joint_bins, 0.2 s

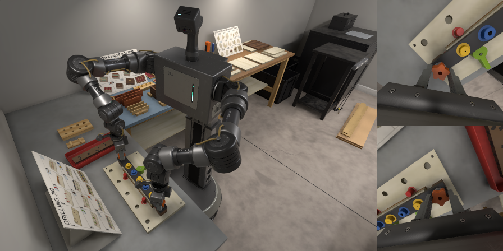R joints 102 15 -127 115 -55 -3 -146, 441 -145 92, 0 0 -100, -49 -87 0, 39. L joints 94 27 -114 100 -67 -1 99, 513 209 90, 0 0 -100, -90 -44 0, 39. Torso joints 789. Base. Camera 867 587 948, -63 -45 -63, -61 79 4

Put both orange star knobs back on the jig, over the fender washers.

127 128 128 127 128 127 127 68 127 128 128 127 128 128 127 0 128 128 128 128
